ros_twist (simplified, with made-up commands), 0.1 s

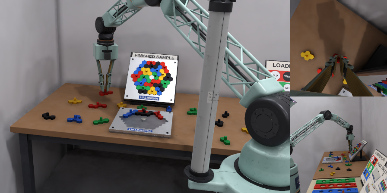R 760 686 75, 1 1 -100, 42 -91 0, 11. Base. Camera -827 306 609, 94 9 -34, 12 -99 5

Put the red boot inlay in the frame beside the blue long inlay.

twist: {linear: {x: -0.117, y: -0.083, z: 0.051}, angular: {x: 0.01, y: -0.01, z: 0.13}}
gripper: {position: 0.000}
cmd_vel: {linear: {x: 0.000, y: 0.000}, angular: {z: 0.00}}
